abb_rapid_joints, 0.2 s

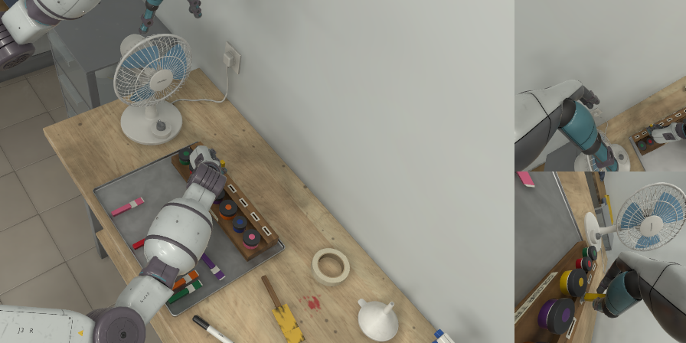R joints 60 26 -53 72 73 -39 -79, 896 -50 100, 69 4 -72, 2 100 8, 2, tips 22 42 153, 24 74 155, 9 54 85. L joints 91 15 -35 79 37 -110 32, 817 92 582, 0 0 -100, -100 0 0, 119, tips 21 14 152, 30 -130 154, 6 -130 154. Torso joints 561. Base. Camera 283 -814 1371, 44 43 -79, 79 -60 12
T_ROB_R: MoveAbsJ [60.3,25.9,-52.9,72.1,73.0,-39.0,-78.9], vmax, fine, tool0;
T_ROB_R: g_MoveTo 1.8;
T_ROB_R: Set_thumb [22.3,42.0,153.3];
T_ROB_R: Set_index [23.7,74.4,155.2];
T_ROB_R: Set_middle [9.0,54.1,84.9];
T_ROB_L: MoveAbsJ [91.0,15.3,-35.0,78.9,36.8,-109.9,31.7], vmax, fine, tool0;
T_ROB_L: g_MoveTo 119.0;
T_ROB_L: Set_thumb [21.4,13.5,151.9];
T_ROB_L: Set_index [29.9,-129.6,153.6];
T_ROB_L: Set_middle [5.8,-130.1,154.5];
Set_torso [561.2];
Set_base [0.0,0.0,0.0];

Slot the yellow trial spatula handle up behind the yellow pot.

T_ROB_R: MoveAbsJ [60.3,25.8,-52.9,71.7,73.1,-39.0,-79.2], vmax, fine, tool0;
T_ROB_R: g_MoveTo 0.0;
T_ROB_R: Set_thumb [22.7,46.1,152.3];
T_ROB_R: Set_index [23.8,69.9,153.9];
T_ROB_R: Set_middle [9.0,54.1,85.0];
T_ROB_L: MoveAbsJ [91.0,15.3,-35.0,78.7,36.8,-109.8,31.6], vmax, fine, tool0;
Set_base [-0.1,0.0,0.0];
